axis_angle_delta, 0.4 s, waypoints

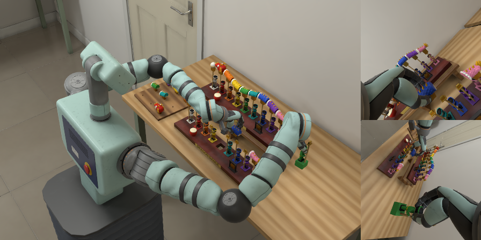R 492 -464 361, 34 -36 -87, 51 85 -15, 12, tips 13 28 103, 20 51 104, 5 53 105. L 499 -149 211, 20 0 -98, -98 -1 -20, 19, tips 13 -22 104, 20 -54 105, 5 -54 105. Base. Camera -403 -1031 1381, 44 60 -67, 80 -60 -2

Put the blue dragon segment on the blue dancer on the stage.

right position: 0.0 0.1 0.1; gripper: 0.0; thumb: 0.0 0.7 -0.3; index: 0.0 -0.1 0.0; middle: 0.0 -0.6 -0.3
left position: -0.1 -1.0 -1.1; rotation: -0.74 -0.52 -0.42 0.5; gripper: 0.5; thumb: 0.1 -1.0 -0.2; index: -0.1 0.6 -0.2; middle: 0.0 0.4 -0.1
base: 0.0 0.0 0.0
